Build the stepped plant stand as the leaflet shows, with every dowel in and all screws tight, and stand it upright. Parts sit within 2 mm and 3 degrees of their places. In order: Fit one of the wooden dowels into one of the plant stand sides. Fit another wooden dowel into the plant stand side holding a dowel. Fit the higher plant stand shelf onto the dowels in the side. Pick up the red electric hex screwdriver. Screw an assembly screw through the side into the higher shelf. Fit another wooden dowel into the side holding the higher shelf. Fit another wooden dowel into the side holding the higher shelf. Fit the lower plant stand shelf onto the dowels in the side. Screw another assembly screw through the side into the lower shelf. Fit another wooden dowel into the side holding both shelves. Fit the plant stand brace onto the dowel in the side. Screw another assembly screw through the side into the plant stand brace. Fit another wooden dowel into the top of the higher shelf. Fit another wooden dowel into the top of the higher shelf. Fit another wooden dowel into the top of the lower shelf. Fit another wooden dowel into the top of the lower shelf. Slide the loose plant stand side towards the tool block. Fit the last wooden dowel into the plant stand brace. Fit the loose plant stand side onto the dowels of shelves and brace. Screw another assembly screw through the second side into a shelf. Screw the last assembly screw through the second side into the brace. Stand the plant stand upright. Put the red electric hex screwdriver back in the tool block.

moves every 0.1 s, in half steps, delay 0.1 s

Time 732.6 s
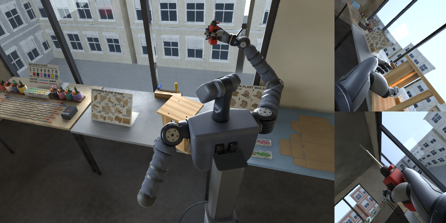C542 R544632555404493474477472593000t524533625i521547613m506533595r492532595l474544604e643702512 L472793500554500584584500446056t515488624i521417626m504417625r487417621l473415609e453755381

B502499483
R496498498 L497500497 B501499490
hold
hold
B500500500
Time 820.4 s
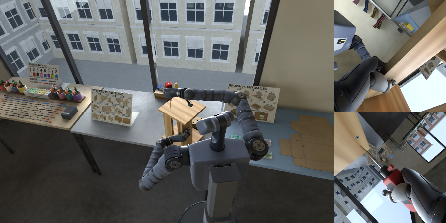C542 R485726561474509596408529473000t524534625i521547613m505533594r492531594l474543604e597725518 L511806531556475579418500557011t515468624i521441625m503441625r487442621l472444609e441818432

R602478547498498499500
R603482545e587516498
R601488545498498499500e584520495
R598498546498498499500e584520488
R600504546500498500500e579516484
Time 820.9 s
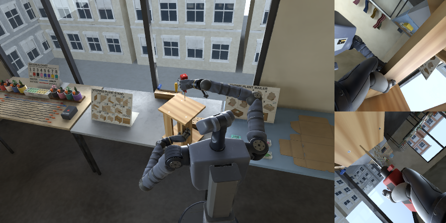C542 R512723575472510596409529470000t524534625i521547613m505533594r492531594l474543604e620729517 L511806531556475579418499557011t515468624i521441625m503441625r487442621l472444609e441818432

R601514545e577520481
R600524542e573526480
R595536536e569534478
R592546533e565538477
R588556527e559542476 Ll502502500
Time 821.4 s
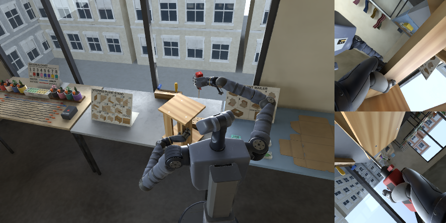C542 R538731586471509595409529470000t524534625i521547613m505533594r492531594l474543604e640737511 L511806531556475579418499557011t515468624i521441625m503441625r487442621l472444609e441818432

R583564518498502499500e559544472
R578574510e556542468
R572580503498504499500e555542464
R566584496500504500500e552542463
R561586492500504500500e545540464
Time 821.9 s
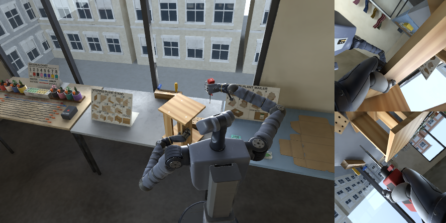C542 R558751589474509596408529472000t524534625i521548613m505533594r492531594l474543604e655749502 L511806531556475579418499557011t515468624i521441625m503441625r487442621l473444609e441818432

R551578490498504499500e538534465
R537560489e525524475
R519532490
hold
R501498498
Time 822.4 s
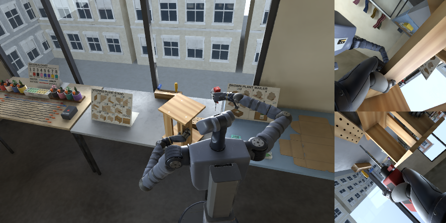C542 R567765587475510596408529473000t524534625i521548613m505533594r492531594l474543604e661754497 L511806531556475579418499557011t515468624i521441625m503441625r487442621l473444609e441818432

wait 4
Ll500503499
hold
R500496496
hold
Ll500501499
hold
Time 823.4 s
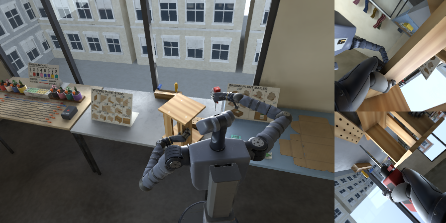C542 R567765587475510596408529473000t524534625i521548613m505533594r492531594l474543604e661754497 L511806531556475579418499557011t515468624i521441625m503441625r487442621l472444609e441818432

L501496496
L504492495497498497500l501503499
L505484493496498494500
L505478493495500491500
L504472495496500490500
L501470496496498490500
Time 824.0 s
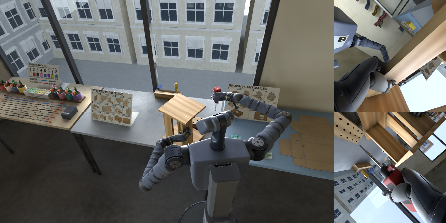C542 R567765588475510596408529473000t524534625i521548613m505533594r492531594l474543604e661754497 L512804531555476580418505557011t515468624i521442625m503441625r487442621l473444609e441819431

L501468498496498490500i498525487m501511495
L499470497494498489500
R501498496 L499472497496500490500
L499474497496500490500
L498474499496500490500i497524488
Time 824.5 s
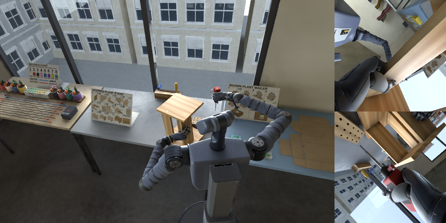C542 R567765588475510596408529473000t524534625i521548613m505533594r492531594l474543604e661754497 L511799531553476582418514556011t516468624i523442625m504442625r487442621l473443609e441819431

L498476499496500490500
L496476499496500490500
L496476499496500490500
L496476500495500491500
L496476500496500490500
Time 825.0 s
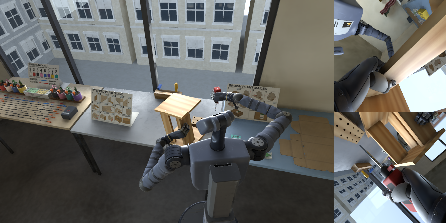C542 R567765588475510596408529473000t524534625i521548613m505533594r492531594l474543604e661754497 L509795532550477583419522555011t515468624i520442625m504441625r487442621l473443609e441819432

L496476500496500490500
L496478500496502490500
L496478500496502490500
L498482499
hold
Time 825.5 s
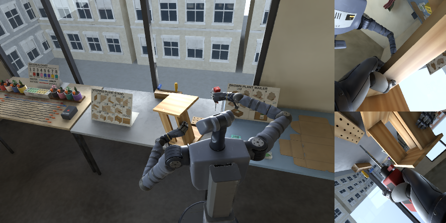C542 R567765588475510596408529473000t524534625i521548613m505533594r492531594l474543604e661754497 L508792534549477584421529554011t515468624i520442625m504441625r487442621l473443609e441819432

L502490494
hold
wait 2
L492484503497500492500
L482476512494500489500
L474472517491500486500
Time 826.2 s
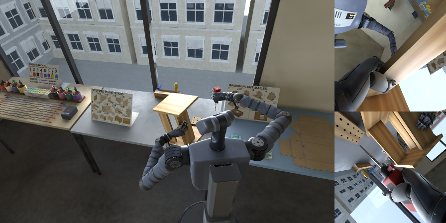C542 R567765588475510596408529473000t524534625i521548613m505533594r492531594l474543604e661754497 L506791535548477585421531553011t515468624i520442625m504441625r487442621l472443609e441818433

L473474519491502486500
L467474523490500483500
L463472528488500482500
L460474531487500480500
L457478532487500480500
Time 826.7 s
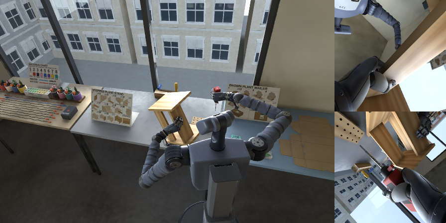C542 R567765587475510596408529473000t524534625i521548613m505533594r492531594l474543604e661754497 L497785542546480587427547550011t515468624i520442625m504441625r487442621l472443609e440818438

L457482532486500481500
L457484532486500481500
L456486534485500479500
L456488534485500479500
L457492532486500481500
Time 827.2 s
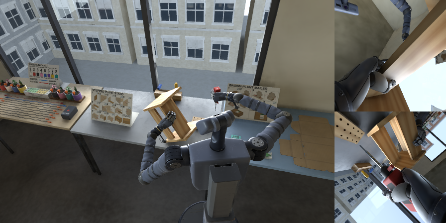C542 R567765587475510596408529473000t524534625i521548613m505533594r492531594l474543604e661754497 L485782552543484589437565542011t515468624i520442625m504441625r487441621l472443609e439816444

L457494532486500481500
L457496532486500481500
L457496532486500481500
L457498532486500481500
L459500533486498481500
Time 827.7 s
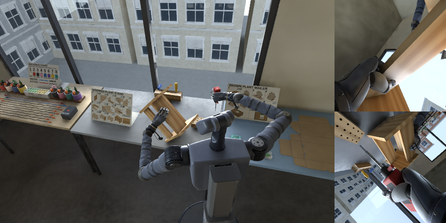C542 R567765588475510596408529473000t524534625i521548613m505533594r492531594l474543604e661754497 L472781561541489591449579533011t515468624i520442625m503441625r487442621l472443609e438814450

L465500529488500482500
L469496524490500483500t506449464i499527487r501506498l500503499
L473492519493500486500i499530485
L475488514496502490500t505450466i499532483m501514492l500501500
L485484505500502494500
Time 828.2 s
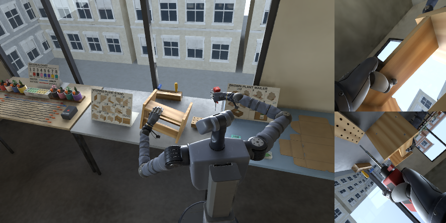C542 R567765588475510596408529473000t524534625i521548613m505533594r492531594l474543604e661754497 L462785570538495592460589522010t521467623i523440626m504443625r488446620l473447608e439813454

L494486498
hold
hold
hold
hold
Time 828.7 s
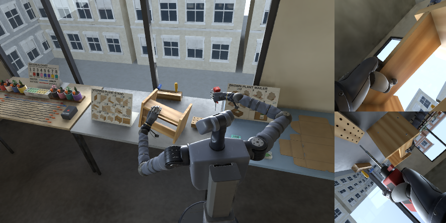C542 R567765588475510596408529473000t524534625i521548613m505533594r492531594l474543604e661754497 L461784571538495592461590521010t521467623i521441626m503444624r488446620l473446608e438813455

hold
L495494496500500494500
L491500496497498490500
L489504496498498488500
L489506496498498488500
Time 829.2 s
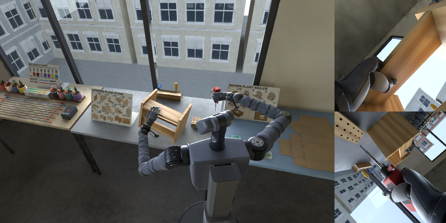C542 R567765588475510596408529473000t524534625i521548613m505533594r492531594l474543604e661754497 L459786571537495593464592519010t521467623i521441626m503444624r488445620l472446608e439813454

L488506497496498488500
L487506499497498486500
L488506497497498486500
L488508497494500487500
L488506497494500487500
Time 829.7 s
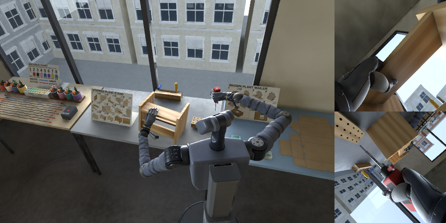C542 R567765588475510596408529473000t524534625i521548613m505533594r492531594l474543604e661754497 L455790571535496594474596514010t520467624i521441626m503444624r488445620l472446608e441815453

L488504497496498488500
L491504496498498488500
L491504496498498488500
L493504497496500488500
L492502499496500490500
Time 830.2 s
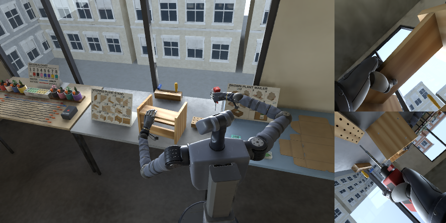C542 R567765588475510596408529473000t524534625i521548613m505533594r492531594l474543604e661754497 L451794572533498594483598508010t520468624i521441626m503444624r488445620l472446608e442816453

L494502500497500490500
L494502500497500490500i498529484m502512493r501505498
L494502498497500490500
L494502498497498492500
L496502499499498493500
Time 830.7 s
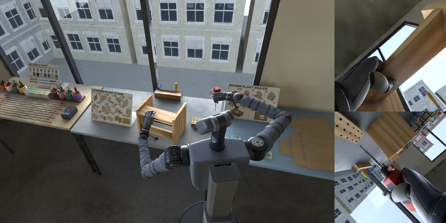C542 R567765588475510596408529473000t524534625i521547613m505533594r492531594l474543604e661754497 L448796572533499594489599505011t519468624i521442625m503443624r488444621l472445609e443817453

L498502499499500493500t507448465i498527486m501512494
L497502501497500492500
L497502501
L496500499499498493500
L498498499499498493500
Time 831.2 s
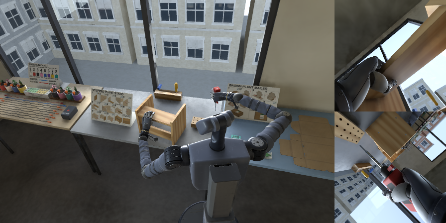C542 R567765588475510596408529473000t524534625i521548613m505533594r492531594l474543604e661754497 L447799572533499595494600503011t518469624i522443625m502444624r488444621l472445609e444817453

L498498499498498495500
L498500499496498494500
L496500500497500492500t508447464i498525487m502511494l502502499
L496502500
L496502500498498495500
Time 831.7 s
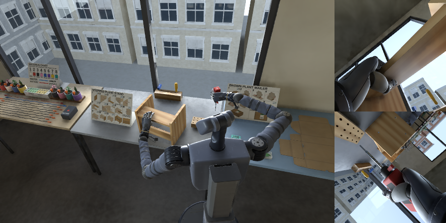C542 R567765587475510596408529473000t524534625i521548613m505533594r492531594l474543604e661754497 L446800573533499595498600501011t518469624i521443625m503443624r488443621l472444609e444818453

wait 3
Lt509447464
hold
hold
L501496498500500500500
hold
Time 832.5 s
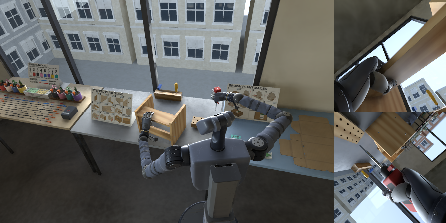C542 R567765587475510596408529473000t524534625i521547613m505533594r492531594l474543604e661754497 L446800573532500595498600501011t518469624i521443625m503443624r488443621l472444609e444818453

hold
L499496497t510447464i499524488m501511495r500507497l500503499
L501494496500500500500
hold
hold
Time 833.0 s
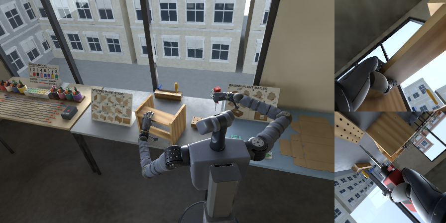C542 R567765588475510596408529473000t524534625i521548613m505533594r492531594l474543604e661754497 L446800573532500595496600502011t519469624i521443625m503443624r487444621l472444609e444817453

hold
L501498498t508456477i499518493m501508497r501505498
L499502497499498493500t502487496i500505498m500502499r500501499l500501500
L498504499497498492500t500501500i500499500m500499500r500499500l500499500
L497506501496498494500t500502500i500498500m500498500r500498500l500498500
Lt500502499i500497500m500497500r500497500l499497500
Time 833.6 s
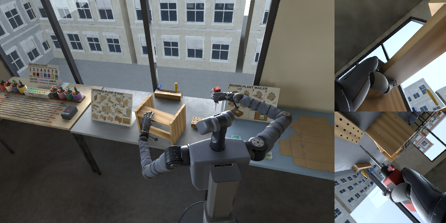C542 R567765587475510596408529473000t524534625i521548613m505533594r492531594l474543604e661754497 L446800573532499595499600501015t518472624i521442625m503442624r487442621l472443609e444818453

L498506499t500504499i500496500m500496500r500495500l499495500
Lt498510500i500486500m500486500r500485500l500484500
Lt498516500i499475499m501481500r501480500l501476500
Lt497512501i500481500m501481501r501485500l500482500
Li500492500m501491500r500491500l501489500
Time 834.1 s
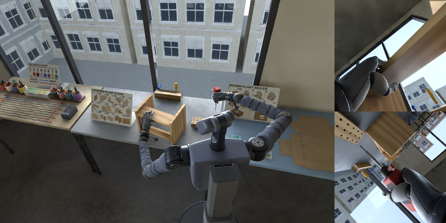C542 R567765587475510596408529473000t524534625i521548613m505533594r492531594l474543604e661754497 L445801573531500595500600500045t517484624i521422625m503425625r487425621l472423610e445818453

Lt499501500m500497500
Ll501499500
hold
Lt499500500
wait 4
L490498472
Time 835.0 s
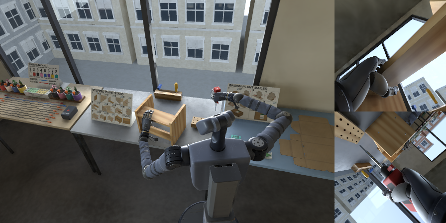C542 R567765587475510596408529473000t524534625i521548613m505533594r492531594l474543604e661754497 L445801573531500595500600500052t515487624i521420625m504419625r487419621l473417609e445818453

L482498443
L477498428
L476498426
L471500417
L467500405
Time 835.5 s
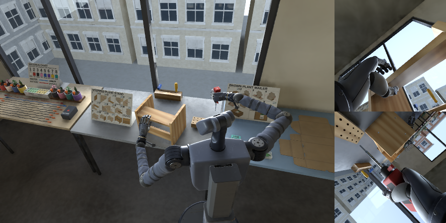C542 R567765587475510596408529473000t524534625i521548613m505533594r492531594l474543604e661754497 L439801554531500595500600500052t515487624i521420625m504419625r487419621l473417609e440818434

L466500396
L465498393
L468498408
L475500428
L486500460
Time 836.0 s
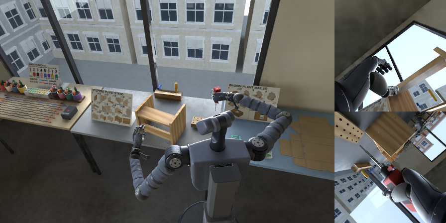C542 R567765587475510596408529473000t524534625i521548613m505533594r492531594l474543604e661754497 L431801531531500595500600500052t515487624i521420625m504419625r487419621l473417609e438814415

hold
hold
hold
hold
R501490498 L501494498
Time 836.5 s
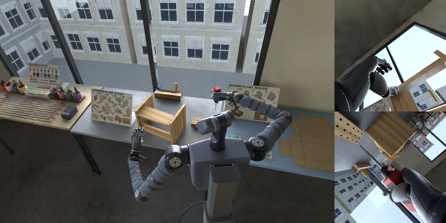C542 R567765587475510596408529473000t524534625i521548613m505533594r492531594l474543604e661754497 L430801528531500595500600500052t515487624i521420625m504419625r487419621l473417609e438812411

R501480498e500484500 L501482498e502486501
R500470500e500470500 L498470499e502470501
R499460497e500460500 L501460498e501460503
R499452497e500454500 L501454498e498456499
R501444498e500452500 L501446498e496454499
